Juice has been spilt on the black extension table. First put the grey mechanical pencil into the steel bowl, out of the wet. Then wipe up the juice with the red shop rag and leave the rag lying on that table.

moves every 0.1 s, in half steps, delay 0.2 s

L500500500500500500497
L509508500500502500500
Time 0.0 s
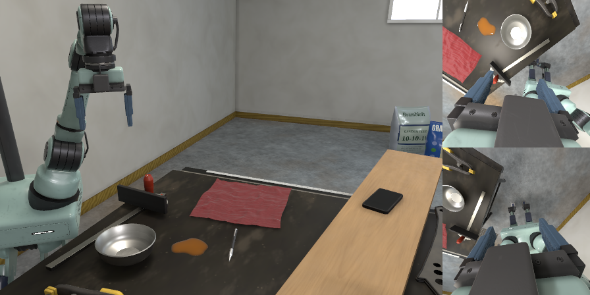C519 R354552431500600500404500473094e301528471 L431559458500600500404500474094e401526522

L524520499500504500494
L545540499500508500500
L564556498499512498492
L582570497499514498500
L594580498498516496492
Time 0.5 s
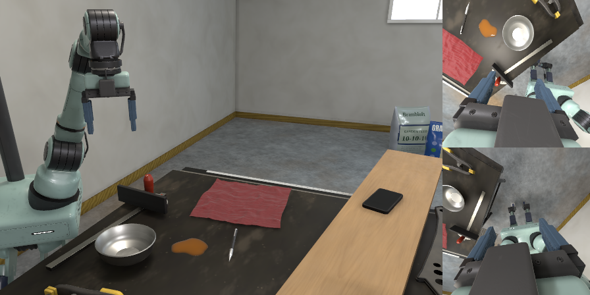C519 R354552431500600500404500474094e301528471 L437564458500600500403500477077e402526521

L603586498500518496500
L605590497500518496493
L606592496501518497500
L607592498499518498492
L607592498498518496500
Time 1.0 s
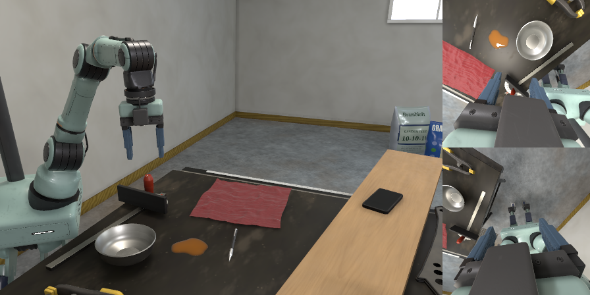C519 R354552431500600500404500474094e301528471 L457582457502600500401502489062e408530515

L606592499498518496493
L606590499498518496500
L606590496498520496493
L606592496498518496500
L605594492500518496497
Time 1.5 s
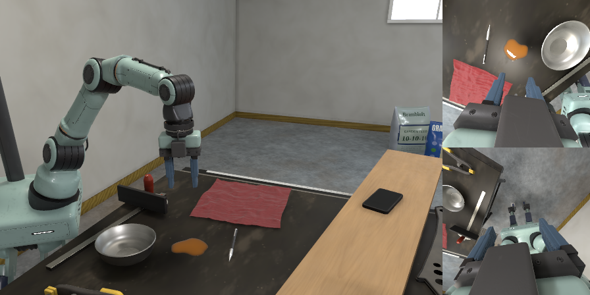C519 R354552431500600500404500474094e301528471 L479600457503600499400503502040e419539505

L597598492501514497500
L592600486501512497500
L578596481499508498500
L564586480499506498500
L545568483
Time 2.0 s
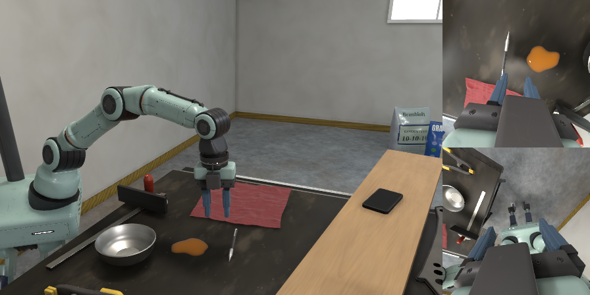C519 R354552431500600500404500474094e301528471 L498620455504600498401504512037e433559496

L530550484
L518532491
hold
hold
hold
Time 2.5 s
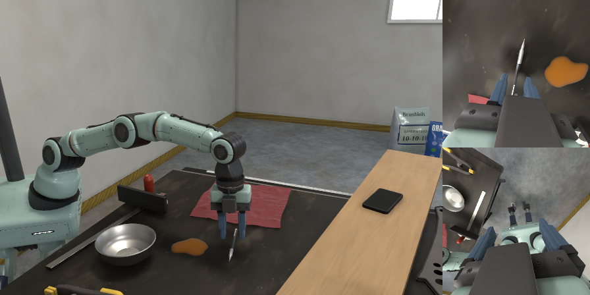C519 R354552431500600500404500474094e301528471 L505630452505600498401505514037e438572492

hold
L502502499
L502504499
L499508498
L499510498
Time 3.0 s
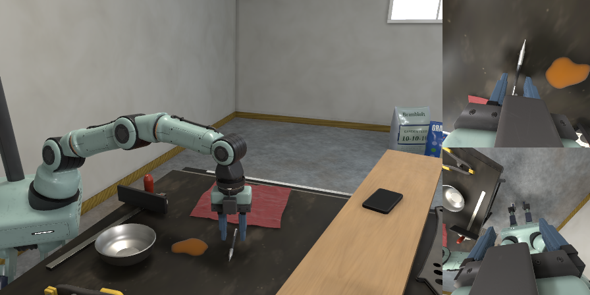C519 R354552431500600500404500474094e301528471 L505631452505600498401505514037e438572492

L497510499
L500512500
L500514500
L500514500
L500514500
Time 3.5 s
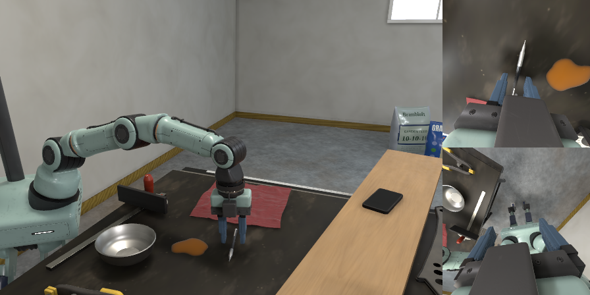C519 R354552431500600500404500474094e301528471 L505633452505600498401505514037e438572492

L500514500
L500516500
L500500500
hold
hold
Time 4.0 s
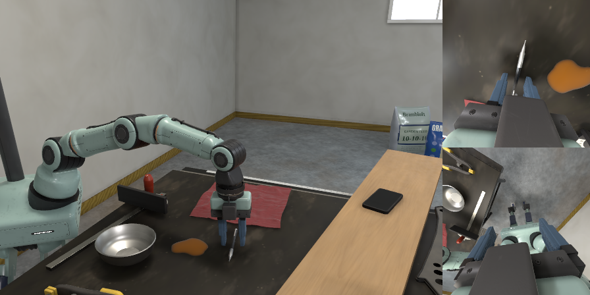C519 R353552431500600500404500474094e301528471 L505634452505600498401505514037e438572492

hold
hold
hold
L500500500500500500463
hold
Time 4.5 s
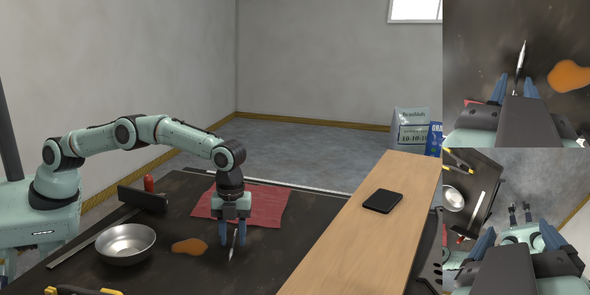C519 R354552431500600500404500474094e301528471 L505634452505600498401505514037e438572492

L500502500
hold
hold
hold
hold
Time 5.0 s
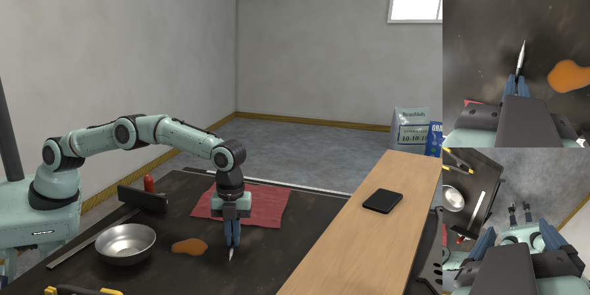C519 R354552431500600500404500474094e301528471 L505634452505600498401505514008e438572492

L485488501500498500500
L466474500503494501500
L443454499505492502500
L424440497508488503500
L408428497513484502500
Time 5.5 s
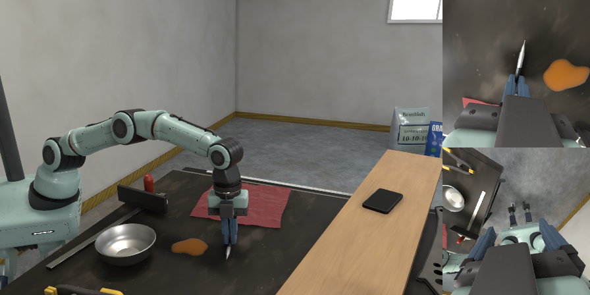C519 R354552431500600500404500474094e301528471 L501631452505600499401505511008e435565493

L394424497516480505500
L384428495519474506500
L380436495524468508500
L382446494527464508500
L384454494529460507500
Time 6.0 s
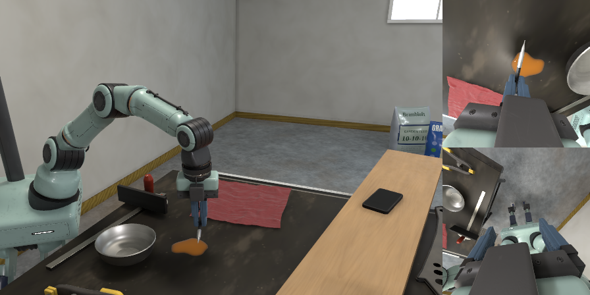C519 R354552431500600500404500474094e301528471 L480617451501599510400501497008e424549494

L387460492529460507500
L387464492527460508500
L384468491527462508500
L384474491527462508500
L393490491522470507500
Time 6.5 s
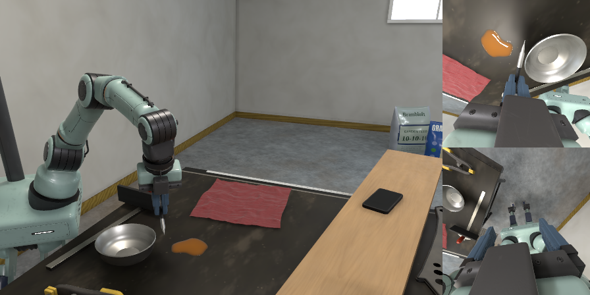C519 R354552431500600500404500474094e301528471 L456608449490596528405499469008e416544491

L407506490516478505500
L431516493509486504500
L452520496
L474516498
hold
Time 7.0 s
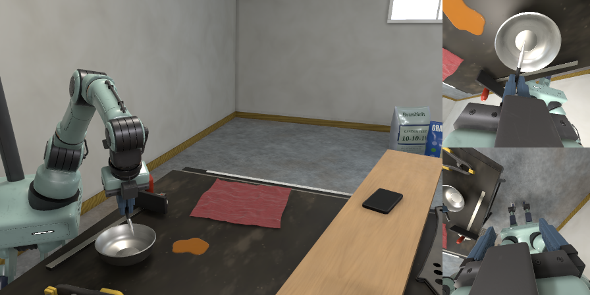C519 R354552431500600500404500474094e301528471 L438609447482591536411500455008e412542490

hold
hold
hold
L502522499
L502542499
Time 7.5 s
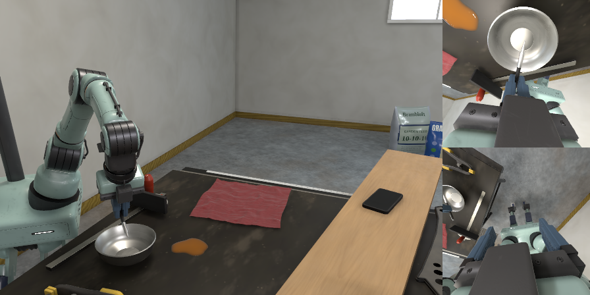C519 R354552431500600500404500474094e301528471 L437610447482591536411500455008e412542490

L502558499
L502560499
L501552502
L501540502
L500528500
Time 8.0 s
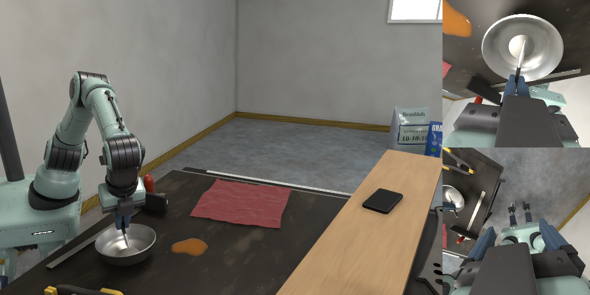C519 R354552431500600500404500474094e301528471 L437620447482591536411500455008e413544488

L500518500
hold
L500506500500500500512
hold
hold
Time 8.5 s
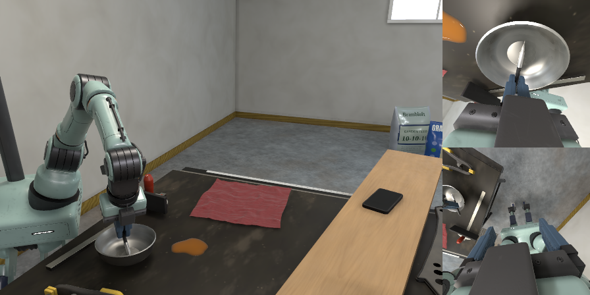C519 R354552431500600500404500474094e301528471 L437624447482591536411500455020e413545487

hold
hold
hold
L500478500
L500456500
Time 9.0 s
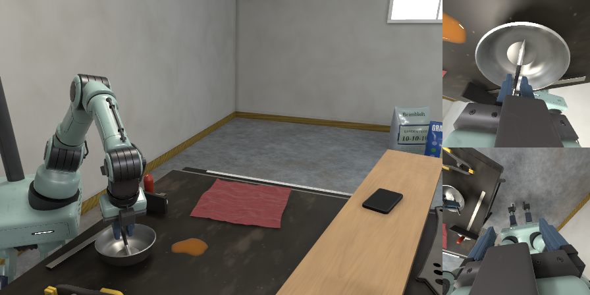C519 R354552431500600500404500474094e301528471 L437624447482591536411500455020e413545487

L501426502
L505408506499498498504
L525402521497492495500
L551410541494484492505
L576444564490474489500
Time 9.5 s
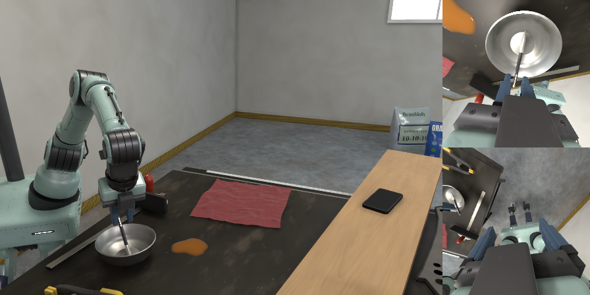C519 R354552431500600500404500474094e301528471 L438610448482592535411501454024e412541491

L594478579489468488505
L602506586488466486500
L607518588487466484506
L610522589487466484500
L608524590487464484505
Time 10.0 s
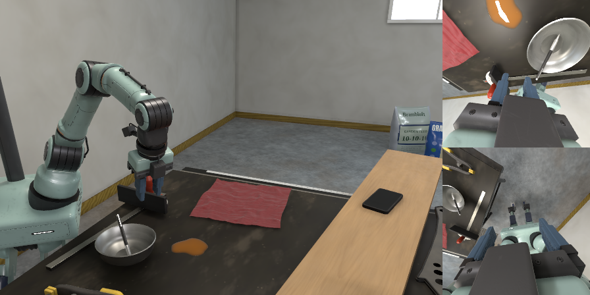C519 R354552431500600500404500474094e301528471 L456605463484596525423504436040e414537502

L608524590485464485500
L608524590484464483505
L610524589486466482500
L611524591486466482505
L611528591487466484500
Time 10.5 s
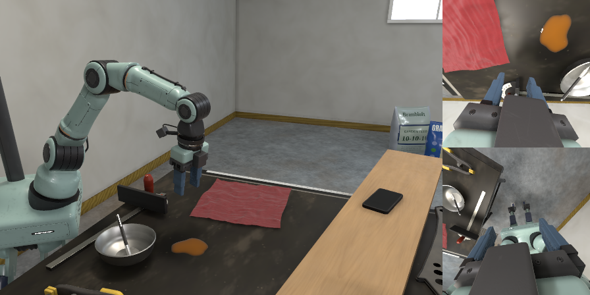C519 R354552431500600500404500474094e301528471 L478609481490599511442503419050e419538508

L608534590487466484503
L603550584488470486500
L594566579492476489500
L578580567494484492500
L563586555
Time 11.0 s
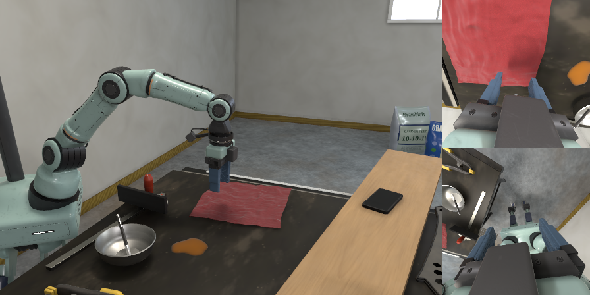C519 R354552431500600500404500474094e301528471 L500618499498600502462501408058e428546510

L546578541
L533566528
L521548518
L513532511
hold
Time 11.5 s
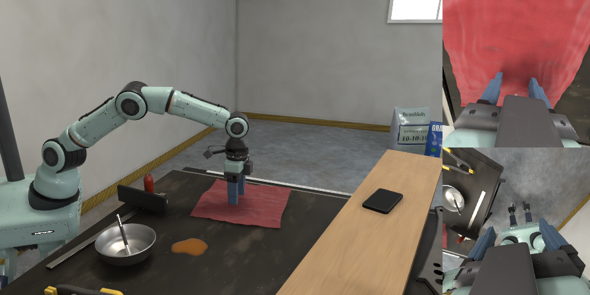C519 R354552431500600500404500474094e301528471 L509633507500600500465500406058e437556511

hold
L501506502
hold
hold
hold
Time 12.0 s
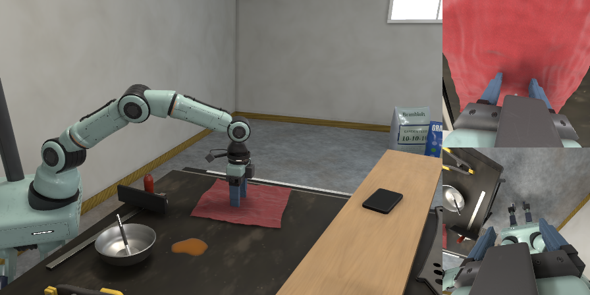C519 R354552431500600500404500474094e301528471 L510634508501600500465500406058e438557511

L501506502500500500490
L503506501500500500490
L503506501500500500490
L502506499500500500490
L499506498500500500490
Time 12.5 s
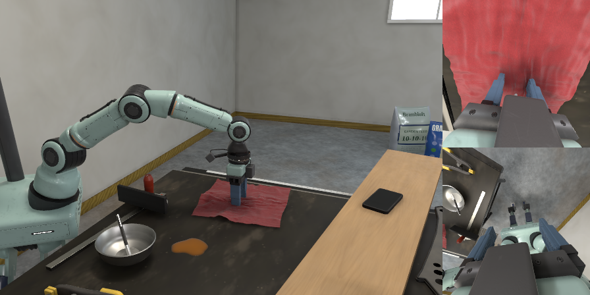C519 R354552431500600500404500474094e301528471 L511634508501600500465500406041e438557511

L499506498500500500490
L499506498501500502490
L500506500501500502490
L500506500500500500490
L500506500500498500491
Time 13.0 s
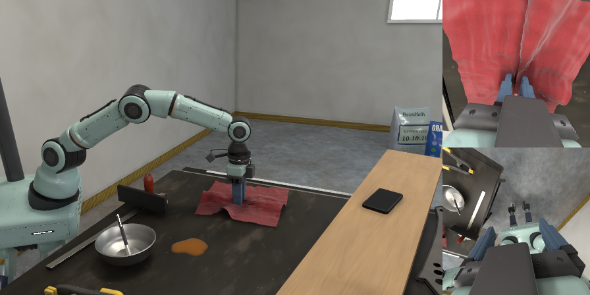C519 R354552431500600500404500474094e301528471 L511634508501600500465500406019e438558511

L499506498500498500494
L499506498500500500495
hold
hold
hold
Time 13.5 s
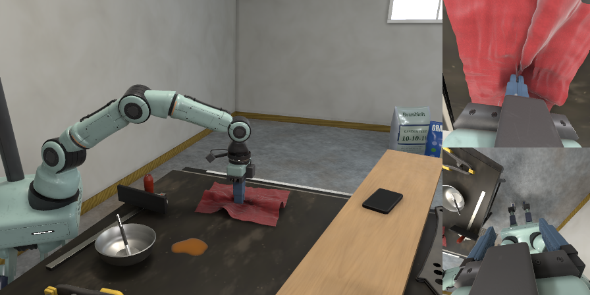C519 R354552431500600500404500474094e301528471 L511634508501600500465500406004e438557511

L496488493
L495466487499502498500
L493436479498504496500
L491412475497504495500
L489392470497506495500
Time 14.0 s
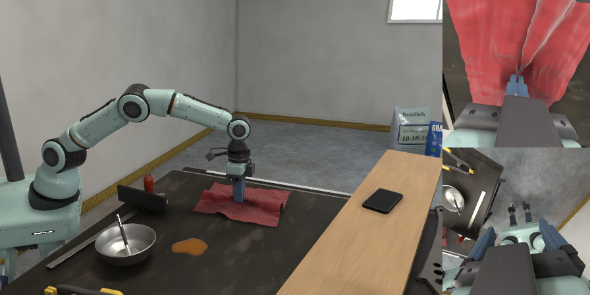C519 R354552431500600500404500474094e301528471 L510630506502600499464500407004e436555511

L488380464498506492500
L486376456498508492500
L480378445498510492500
L473390431497510495500
L466404414497512495500
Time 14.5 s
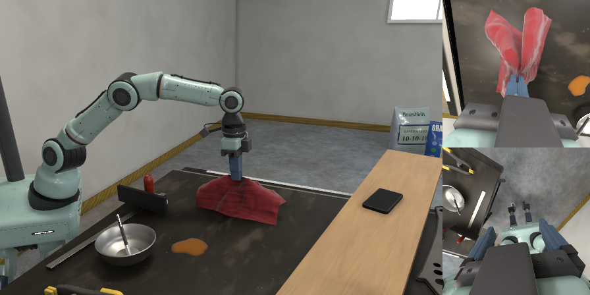C519 R354552431500600500404500474094e301528471 L508606498507600498460501409004e430547511

L459428397498514496500
L454450386499514498500
L448476380500514500500
L446498377501514502500
L447522379501514502500
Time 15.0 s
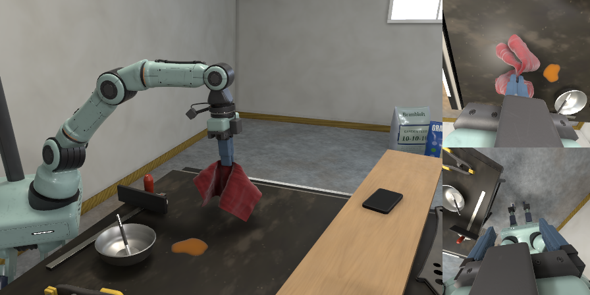C519 R354552431500600500404500474094e301528471 L500592478509600496451501413004e425544506

L448544385502514504500
L454570400502512504500
L461594417503512505500
L472612442503508505500
L480624463504506507500
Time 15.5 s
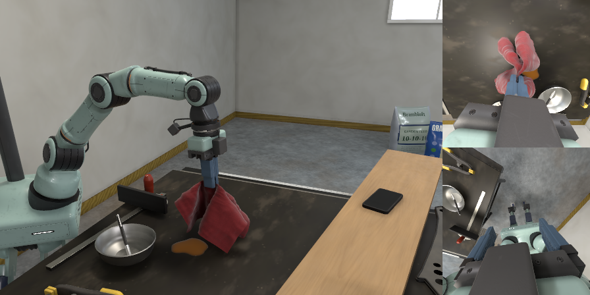C519 R354552431500600500404500474094e301528471 L490602456507600497444501417004e423546498

L486624478504504507500
L489618488504504507500
L492600493
L495582496502502504500
L497558499
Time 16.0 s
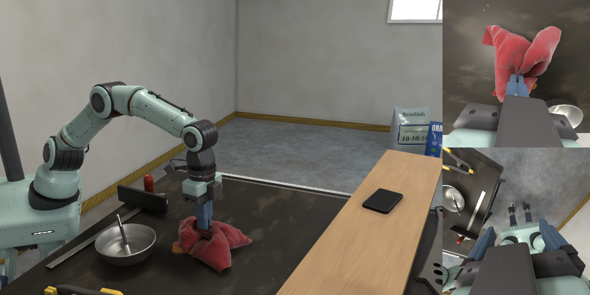C519 R354552431500600500404500474094e301528471 L487626450502600499441500419004e425552492

L500538500
L498520501
hold
hold
hold
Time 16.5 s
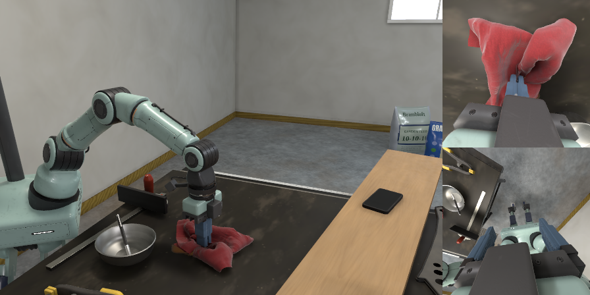C519 R354552431500600500404500474094e301528471 L486633450501600499440500420004e426554491

L497506515
L492504531
L488504545
L483504550
L462504543
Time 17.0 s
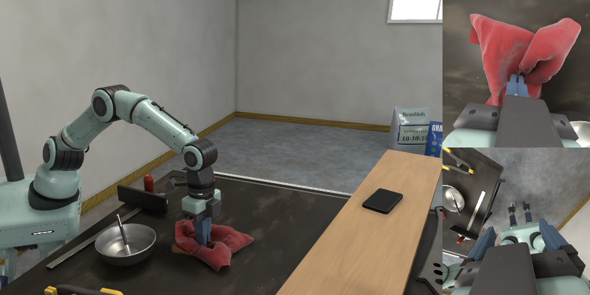C519 R354552431500600500404500474094e301528471 L485633453501600499440500420004e425551493

L437504531
L418504507
L412504483
L424504454
L440504432501502502500
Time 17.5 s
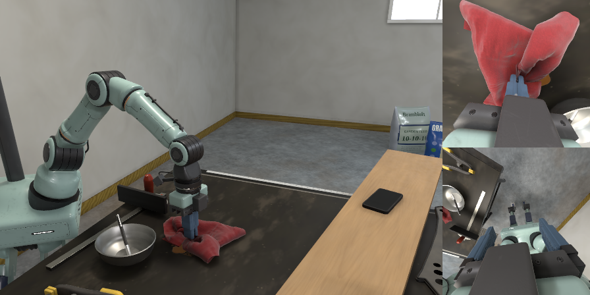C519 R354552432500600500404500474094e301528471 L474633458501600499441500420004e419542499

L467504416
L493504409
L524504413
L551504426
L572504448
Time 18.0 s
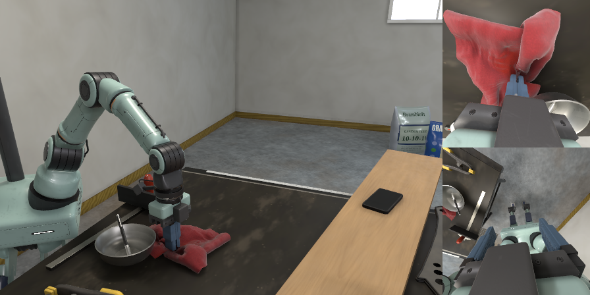C519 R354552431500600500404500474094e301528471 L468633443501600500440500420004e419546491

L585504473
L589504505
L585504532
L568504561
L548504579
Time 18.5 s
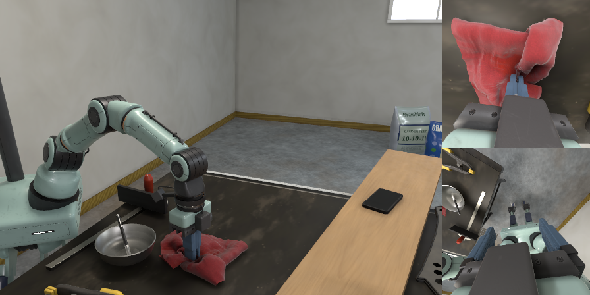C519 R354552431500600500404500474094e301528471 L484633438500600500440500420004e427560485

L518504590
L489504591
L460504582
L437504565
L419504538
